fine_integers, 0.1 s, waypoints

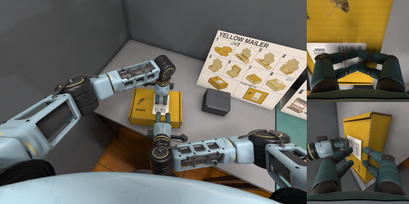R 365 -7 919, 84 1 -55, -55 0 -84, 22, tips 19 -19 131, 19 19 131, -19 19 131, -19 -19 131. L 500 5 871, 0 0 -100, 100 0 0, 0, tips 19 5 108, 19 -6 108, -19 -6 108, -19 5 108. Base. Head 6 59. Camera 119 8 1468, 51 5 -86, 10 -99 0
36483,-710,91901,-16270,16130,-8694,2218,1858,-1897,13143,1857,1941,13109,-1857,1867,13078,-1857,-1868,13096,50027,489,87110,22149,22236,-21,0,1859,461,10768,1857,-607,10770,-1857,-591,10777,-1857,495,10773,0,0,0,1001,10305

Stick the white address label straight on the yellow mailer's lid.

35800,-6104,92045,-16352,16274,-8569,2250,1858,-1891,13146,1857,2021,13099,-1857,1937,13072,-1857,-1878,13090,50033,495,86863,22135,22260,-109,0,1860,63,10551,1857,110,10321,-1857,120,10330,-1857,-55,10375,-29,-24,-2,1029,10294
